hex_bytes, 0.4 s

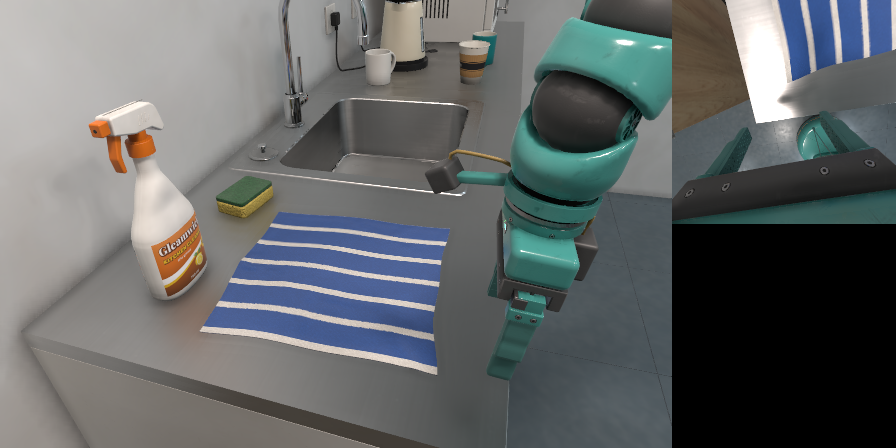R 140 329 320, -12 99 2, 27 1 96, 95. Camera 1350, -3 55 84, 100 5 0

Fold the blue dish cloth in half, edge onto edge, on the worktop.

A74859948848AE96CFB33
